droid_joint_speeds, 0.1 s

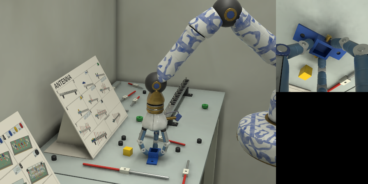R joints -23 44 -3 100 4 37 -78, 508 172 28, -1 0 -100, -10 99 0, 38, tips 0 -26 146, 24 14 146, -24 14 147. Torso joints 593. Base. Camera 198 1488 713, 26 -91 -33, -96 -28 2

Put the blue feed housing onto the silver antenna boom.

[0.00, -0.08, 0.00, 0.05, -0.01, 0.03, 0.00, 0.86, 0.000, 0.095, -0.057, -0.101, -0.054, -0.105, 0.091, -0.055, -0.105, 0.000, 0.000, 0.000, 0.00]
